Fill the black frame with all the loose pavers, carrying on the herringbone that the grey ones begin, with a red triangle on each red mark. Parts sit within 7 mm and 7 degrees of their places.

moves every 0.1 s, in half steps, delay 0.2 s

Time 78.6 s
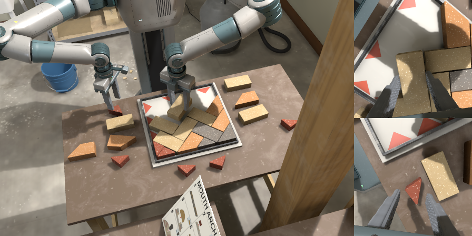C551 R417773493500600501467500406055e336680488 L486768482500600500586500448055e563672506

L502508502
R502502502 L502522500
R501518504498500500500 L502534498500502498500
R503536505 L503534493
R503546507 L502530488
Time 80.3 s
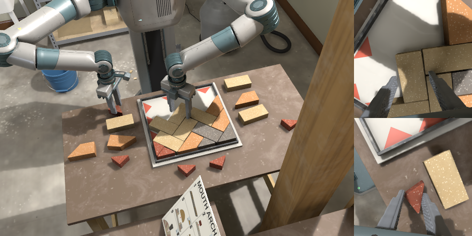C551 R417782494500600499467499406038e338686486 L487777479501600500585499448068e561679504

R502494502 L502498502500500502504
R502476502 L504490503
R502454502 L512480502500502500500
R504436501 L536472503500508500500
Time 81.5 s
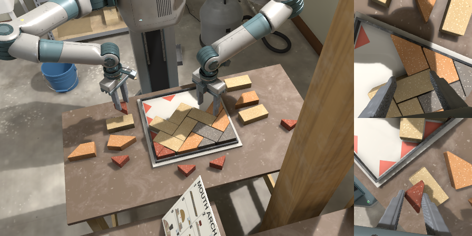C551 R430766483499600500441500419038e347675482 L518771479500600500568500426072e585675519

R601502417498568500500 L650500504500538498500e574512583
R596504420498566500500 L644502502500536500500e563512577
R585506424496560497500 L632504502500534498500
R566506443496546497500 L601504503500526498500
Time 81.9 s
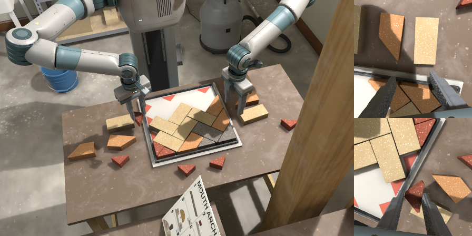C551 R447767468499600501414500449038e364674474 L544771479500600500549500413072e600676534

R544506461498532498500 L567502502500518498500
R522502480 L534500502
hold
hold
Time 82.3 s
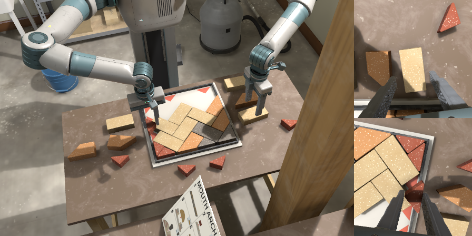C551 R458768459500600500403500474038e377676470 L562772479500600500536500407072e608678545

hold
hold
hold
R496500501 L496498501
L494498501
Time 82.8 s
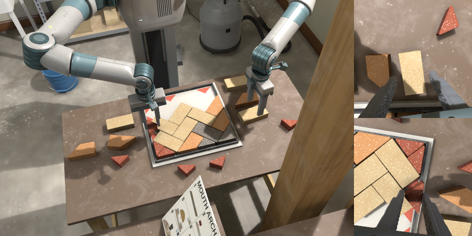C551 R459768458500600500403500475038e378676469 L563772479500600500535500406072e609678546

hold
hold
hold
hold
R500512502500502500500 L500518502498502500500
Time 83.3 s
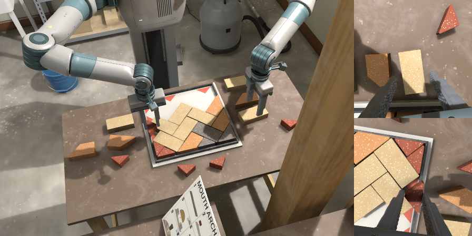C551 R459768458500600500403500475038e378676469 L562772479501600500535500406072e609678545

R504526501 L501536504
R508536501 L501550504
R514536503e526516493 L502546502500502502500
R510530502e521514494 L500534502
R506526503 L500518502
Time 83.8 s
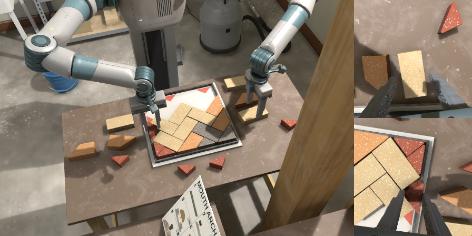C551 R459772458500600500403500476038e379679469 L562777479501600500534500406072e609681545

R502516502 L498508502
R500508502500500500513 L498502502500500500460
L498498502500500500460
L498498502500500500460
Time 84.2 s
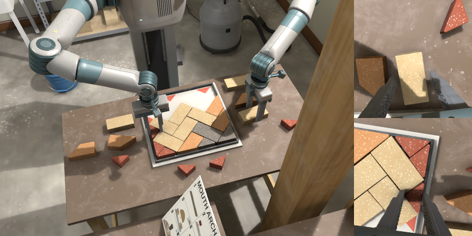C551 R461777458500600500403500476038e381681468 L563782479500600500534500406072e609684545

R498498502 L498498502498500500490
L498498502498500500490
L498498502500500500490
R498496502498502500521 L498494502
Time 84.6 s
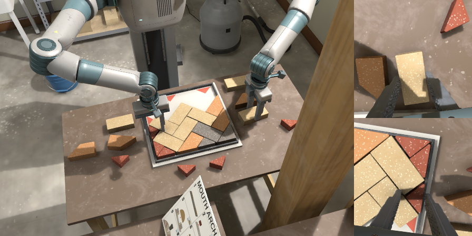C551 R461777458500600500403500476051e382681468 L562782480500600500534500406055e609684545

R495490503498504500500 L498476502
R491480504500508500500 L498454502
R475474512500524500500 L496432501
R459470521500546500500 L487424506498504498500e497462504
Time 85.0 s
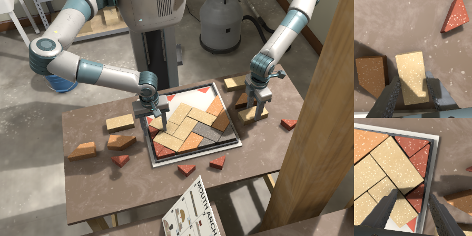C551 R461777458500600500403500477072e381680468 L562782480500600500534500406055e609684545

R435474531500572500500 L463430511500514498500e491460494
R418478536500592498500 L435444520500528498500e483468481
R407486540500602498500 L403462529500542500500e470478462
R405492541500608498500 L377478536500552500500e464484451
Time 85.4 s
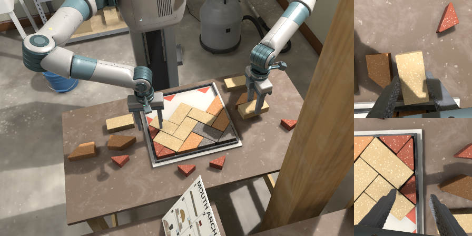C551 R455773460499600499400499500072e375677470 L561771480500600499531499405055e609678546

R404498543500608500500 L362490543500558500500e453490436
R406502544502608500500 L355494544500562500500e443492426
R411504542502602500500 L355498546502564500500e433492420
R418504538500594500500 L357500545502562500500e424494417
